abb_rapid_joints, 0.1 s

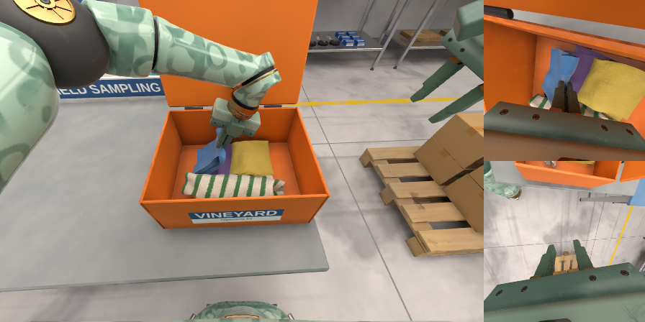R joints 137 68 -99 122 -116 118 -95, 424 -306 283, 26 0 -97, 91 32 25, 35. L joints 116 -5 -126 70 -101 104 -145, 523 55 88, -1 41 -91, 4 -91 -41, 3. Torso joints 289. Base. Head 0 52. Camera 162 0 467, 62 0 -78, 0 -100 0
T_ROB_R: MoveAbsJ [137.3,68.2,-99.4,122.1,-116.0,117.5,-94.6], vmax, fine, tool0;
T_ROB_R: g_MoveTo 34.9;
T_ROB_L: MoveAbsJ [116.4,-5.0,-125.6,70.1,-101.5,103.7,-145.4], vmax, fine, tool0;
T_ROB_L: g_MoveTo 3.3;
Set_torso [288.8];
Set_base [0.0,0.0,0.0];
Set_head [0.0,51.5];

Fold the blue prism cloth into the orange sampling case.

T_ROB_L: MoveAbsJ [114.4,-9.3,-126.5,64.5,-101.3,105.1,-147.1], vmax, fine, tool0;
T_ROB_L: g_MoveTo 5.3;
Set_base [0.0,-0.2,0.0];
